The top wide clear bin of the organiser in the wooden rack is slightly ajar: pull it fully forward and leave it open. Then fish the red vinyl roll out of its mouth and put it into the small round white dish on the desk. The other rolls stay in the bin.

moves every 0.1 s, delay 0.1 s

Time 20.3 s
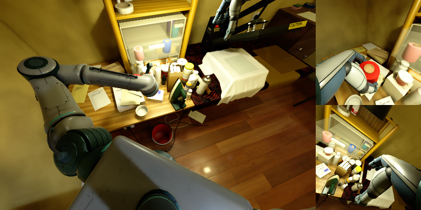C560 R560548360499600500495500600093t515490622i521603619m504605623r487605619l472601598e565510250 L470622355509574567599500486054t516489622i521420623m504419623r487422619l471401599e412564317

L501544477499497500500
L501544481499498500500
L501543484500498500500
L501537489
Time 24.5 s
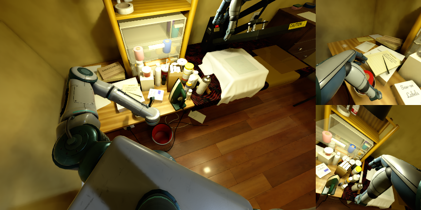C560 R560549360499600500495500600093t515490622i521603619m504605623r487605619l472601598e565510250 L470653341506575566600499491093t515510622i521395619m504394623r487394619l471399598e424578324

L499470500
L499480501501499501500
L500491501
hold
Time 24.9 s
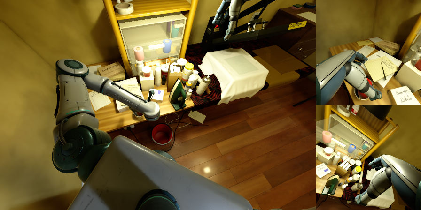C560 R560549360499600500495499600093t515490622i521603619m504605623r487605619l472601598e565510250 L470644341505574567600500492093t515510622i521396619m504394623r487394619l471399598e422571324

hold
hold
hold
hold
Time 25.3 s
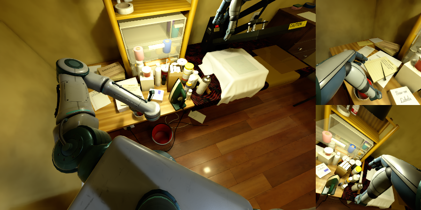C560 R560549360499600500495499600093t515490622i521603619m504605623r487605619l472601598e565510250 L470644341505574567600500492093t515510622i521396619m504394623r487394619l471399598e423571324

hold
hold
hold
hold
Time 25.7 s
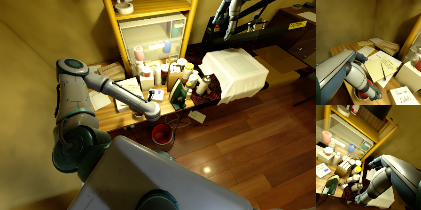C560 R560549360499600500495499600093t515490622i521603619m504605623r487605619l472601598e565510250 L470644341505574567600500492093t515510622i521396619m504394623r487394619l471399598e423571324

done
